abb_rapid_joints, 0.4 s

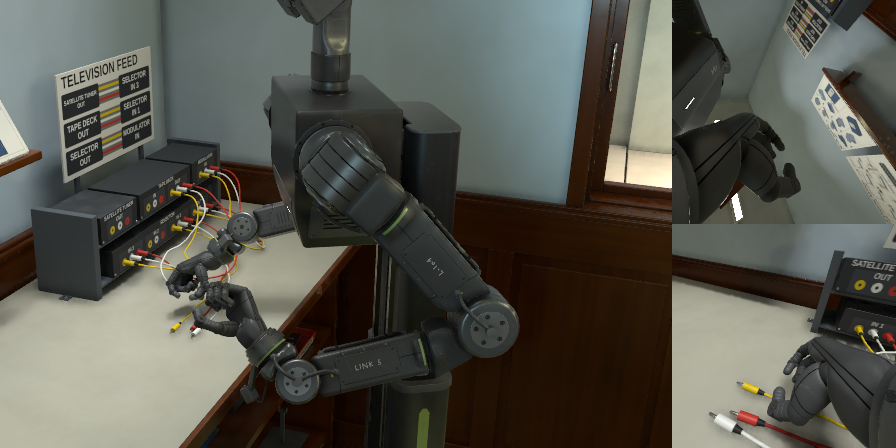R joints -48 21 23 115 59 -30 12, 281 -350 49, 26 48 -84, 88 -48 0, 10, tips 14 23 91, 14 56 91, 6 36 62, -8 34 55, -18 34 49. L joints -49 10 1 126 -24 58 -43, 286 155 291, 91 3 41, 17 89 -43, 11, tips 14 -23 91, 14 -56 92, 6 -37 63, -8 -34 56, -18 -33 50. Torso joints 842. Base. Camera 345 1395 892, -20 -91 -36, -98 21 3
T_ROB_R: MoveAbsJ [-47.9,21.3,22.7,114.9,58.6,-30.3,11.8], vmax, fine, tool0;
T_ROB_R: g_MoveTo 10.3;
T_ROB_R: Set_thumb [14.4,23.2,90.6];
T_ROB_R: Set_index [14.5,55.8,91.5];
T_ROB_R: Set_middle [5.7,36.5,62.2];
T_ROB_R: Set_ring [-8.4,34.2,55.2];
T_ROB_R: Set_little [-18.4,33.5,49.2];
T_ROB_L: MoveAbsJ [-49.1,10.1,1.0,126.3,-24.3,58.5,-43.3], vmax, fine, tool0;
T_ROB_L: g_MoveTo 10.6;
T_ROB_L: Set_thumb [14.3,-23.1,90.7];
T_ROB_L: Set_index [14.3,-55.7,92.1];
T_ROB_L: Set_middle [5.6,-36.9,62.6];
T_ROB_L: Set_ring [-8.3,-33.9,55.7];
T_ROB_L: Set_little [-18.0,-33.0,50.2];
Set_torso [841.9];
Set_base [0.0,0.0,0.0];

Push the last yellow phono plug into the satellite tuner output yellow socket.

T_ROB_R: MoveAbsJ [-47.4,21.4,21.8,113.8,58.8,-29.6,11.2], vmax, fine, tool0;
T_ROB_R: Set_thumb [14.5,22.5,90.4];
T_ROB_R: Set_index [14.5,55.7,91.5];
T_ROB_R: Set_middle [5.7,36.4,62.2];
T_ROB_R: Set_little [-18.0,33.6,48.5];
T_ROB_L: Set_thumb [14.4,-22.5,90.7];
T_ROB_L: Set_index [14.3,-55.5,92.0];
T_ROB_L: Set_middle [5.5,-36.9,62.7];
T_ROB_L: Set_ring [-8.5,-34.1,54.9];
T_ROB_L: Set_little [-17.4,-33.1,49.6];
Set_base [0.1,0.0,0.0];
